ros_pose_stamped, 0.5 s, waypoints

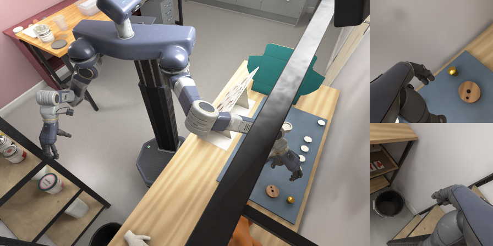R 405 -281 201, 0 0 -100, 100 0 0, 96, tips 15 -12 123, 21 106 124, 4 106 125, -13 107 122, -28 104 102. L 306 724 141, -3 2 -100, -42 -91 0, 69, tips 15 -4 124, 24 -89 125, 6 -89 125, -10 -41 66, -21 -39 60. Base. Camera 745 439 1021, -57 -18 -80, -22 97 -6
right_pose: {position: {x: 0.4054, y: -0.2815, z: 0.2009}, orientation: {x: -0.707, y: -0.707, z: 0.000, w: 0.002}}
right_gripper: {position: 0.0960}
right_thumb: {thumb_x: 0.0149, thumb_y: -0.0120, thumb_z: 0.1231}
right_index: {index_x: 0.0211, index_y: 0.1056, index_z: 0.1242}
right_middle: {middle_x: 0.0039, middle_y: 0.1063, middle_z: 0.1253}
right_ring: {ring_x: -0.0126, ring_y: 0.1067, ring_z: 0.1216}
right_little: {little_x: -0.0282, little_y: 0.1044, little_z: 0.1022}
left_pose: {position: {x: 0.3058, y: 0.7245, z: 0.1414}, orientation: {x: -0.976, y: 0.217, z: 0.016, w: 0.005}}
left_gripper: {position: 0.0695}
left_thumb: {thumb_x: 0.0147, thumb_y: -0.0044, thumb_z: 0.1244}
left_index: {index_x: 0.0242, index_y: -0.0888, index_z: 0.1255}
left_middle: {middle_x: 0.0064, middle_y: -0.0890, middle_z: 0.1252}
left_ring: {ring_x: -0.0099, ring_y: -0.0405, ring_z: 0.0657}
left_little: {little_x: -0.0214, little_y: -0.0386, little_z: 0.0599}
base: {forward: 0.0000, left: 0.0000, turn_left: 0.000}

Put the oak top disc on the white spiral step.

right_pose: {position: {x: 0.4055, y: -0.2813, z: 0.2008}, orientation: {x: -0.707, y: -0.707, z: 0.000, w: 0.001}}
left_pose: {position: {x: 0.3561, y: 0.7129, z: 0.0654}, orientation: {x: -0.913, y: 0.407, z: 0.001, w: 0.003}}
left_gripper: {position: 0.0697}
left_thumb: {thumb_x: 0.0147, thumb_y: -0.0043, thumb_z: 0.1244}
left_index: {index_x: 0.0242, index_y: -0.0889, index_z: 0.1255}
left_middle: {middle_x: 0.0064, middle_y: -0.0891, middle_z: 0.1252}
left_ring: {ring_x: -0.0099, ring_y: -0.0406, ring_z: 0.0657}
left_little: {little_x: -0.0212, little_y: -0.0386, little_z: 0.0600}
